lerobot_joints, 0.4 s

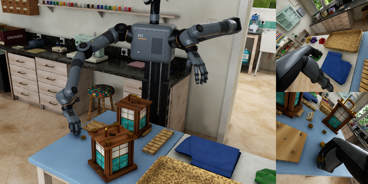R joints 53 50 -79 58 125 -36 -66, 623 -283 20, 0 -1 -100, 54 84 -1, 20, tips 16 28 123, 25 65 125, 6 64 124, -13 40 64. L joints 47 110 -37 127 -104 81 -96, 451 337 390, 0 -1 -100, -71 -70 1, 96, tips 17 13 122, 29 -106 123, 6 -107 125, -18 -107 121. Torso joints 777. Base. Camera 1789 485 824, -88 -30 -37, -33 94 3
{"right_j1.pos": 53.5, "right_j2.pos": 50.1, "right_j3.pos": -79.2, "right_j4.pos": 58.1, "right_j5.pos": 125.4, "right_j6.pos": -35.8, "right_j7.pos": -66.0, "right_grip.pos": 21, "right_thumb_x.pos": 16.3, "right_thumb_y.pos": 27.9, "right_thumb_z.pos": 123.5, "right_index_x.pos": 25.1, "right_index_y.pos": 64.8, "right_index_z.pos": 125.0, "right_middle_x.pos": 5.6, "right_middle_y.pos": 63.9, "right_middle_z.pos": 124.2, "right_ring_x.pos": -13.2, "right_ring_y.pos": 40.4, "right_ring_z.pos": 63.7, "left_j1.pos": 47.4, "left_j2.pos": 110.5, "left_j3.pos": -37.0, "left_j4.pos": 126.9, "left_j5.pos": -104.2, "left_j6.pos": 81.3, "left_j7.pos": -95.9, "left_grip.pos": 100, "left_thumb_x.pos": 16.9, "left_thumb_y.pos": 12.7, "left_thumb_z.pos": 121.9, "left_index_x.pos": 29.1, "left_index_y.pos": -106.0, "left_index_z.pos": 123.5, "left_middle_x.pos": 5.6, "left_middle_y.pos": -106.9, "left_middle_z.pos": 124.6, "left_ring_x.pos": -18.0, "left_ring_y.pos": -107.0, "left_ring_z.pos": 121.0, "t1.pos": 777.0, "forward.pos": 0.0, "left.pos": 0.0, "turn_left.pos": 0.0}

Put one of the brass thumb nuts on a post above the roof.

{"right_j1.pos": 56.2, "right_j2.pos": 53.0, "right_j3.pos": -76.5, "right_j4.pos": 60.1, "right_j5.pos": 126.0, "right_j6.pos": -46.5, "right_j7.pos": -73.7, "right_grip.pos": 5, "right_thumb_x.pos": 18.2, "right_thumb_y.pos": 40.1, "right_thumb_z.pos": 120.5, "right_index_x.pos": 24.1, "right_index_y.pos": 57.2, "right_index_z.pos": 122.9, "right_middle_x.pos": 5.6, "right_middle_y.pos": 59.3, "right_middle_z.pos": 122.7, "right_ring_x.pos": -13.2, "right_ring_y.pos": 40.5, "right_ring_z.pos": 59.5, "left_j1.pos": 47.3, "left_j2.pos": 110.6, "left_j3.pos": -37.0, "left_j4.pos": 126.9, "left_j5.pos": -104.2, "left_j6.pos": 81.2, "left_j7.pos": -95.9, "left_grip.pos": 100, "left_thumb_x.pos": 16.8, "left_thumb_y.pos": 12.6, "left_thumb_z.pos": 122.0, "left_index_x.pos": 29.1, "left_index_y.pos": -105.9, "left_index_z.pos": 123.5, "left_middle_x.pos": 5.6, "left_middle_y.pos": -106.9, "left_middle_z.pos": 124.6, "left_ring_x.pos": -18.0, "left_ring_y.pos": -107.0, "left_ring_z.pos": 121.0, "t1.pos": 776.9, "forward.pos": 0.0, "left.pos": 0.0, "turn_left.pos": 0.0}
